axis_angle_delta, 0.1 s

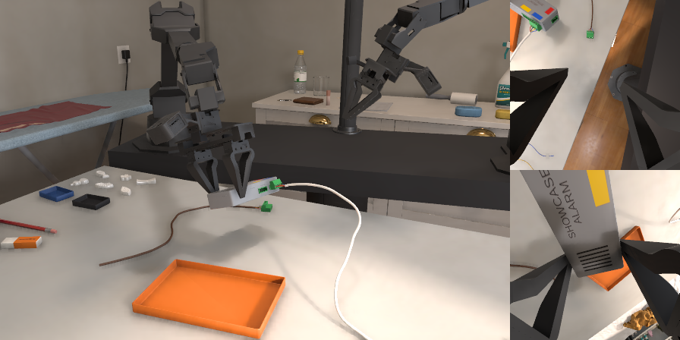R 547 -120 901, 20 28 -94, 37 87 34, 56. L 312 53 994, 16 -46 -87, -98 4 -20, 66. Camera 1199 126 1172, -91 -28 -32, -29 96 -1

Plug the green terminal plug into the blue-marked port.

right position: 1.9 -0.7 -0.4; rotation: 0.40 0.25 -0.88 14.1; gripper: 5.2
left position: 0.0 0.0 0.0; rotation: 0.80 0.54 0.27 0.1; gripper: 6.6
